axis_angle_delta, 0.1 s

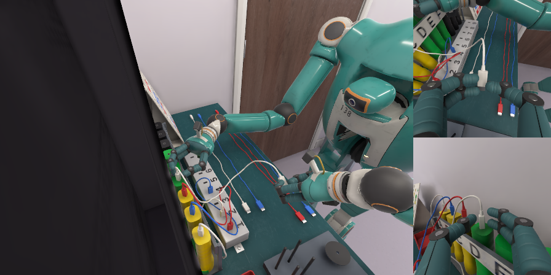R 709 -121 199, 83 56 1, 56 -83 -2, 18, tips 0 -18 145, 12 17 147, -12 17 146. L 479 40 170, 8 -71 -70, -100 -8 -3, 9, tips 0 14 129, 12 -13 132, -12 -11 131. Base. Camera 808 253 633, -34 -68 -65, -88 47 -4

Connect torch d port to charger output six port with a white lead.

right position: -2.1 -1.1 0.0; rotation: -0.74 -0.33 0.59 2.5; gripper: 1.7; thumb: 0.0 0.0 0.0; index: 0.0 0.0 0.0
left position: 0.3 -0.9 -0.1; rotation: -0.91 -0.16 0.37 2.7; gripper: 0.0; thumb: 0.0 -0.8 -0.6; index: 0.0 1.1 -0.6; middle: 0.0 0.7 -0.4
base: 0.0 0.0 0.0
